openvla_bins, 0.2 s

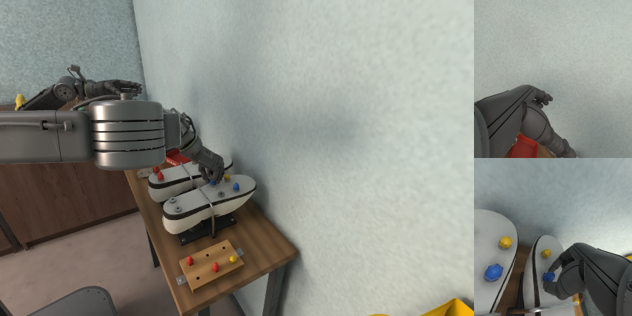R -71 65 756, -3 85 53, 100 3 1, 6, tips 11 27 104, 14 55 105, 6 36 54, -8 34 49, -18 34 45. L -378 -240 912, 92 29 -24, -36 46 -81, 81, tips 13 10 103, 18 -89 104, 3 -89 105, -11 -90 102, -24 -88 86. Base. Camera 592, 3 -85 -53

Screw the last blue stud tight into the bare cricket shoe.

128 128 128 128 128 128 29 128 126 128 128 129 128 128 128 128 128 128 128 128 128 128 128 128 128 128 128 128 255 128 128 128 128 128 128 128 128 128 128 128 128 128 128 128 128 128 128
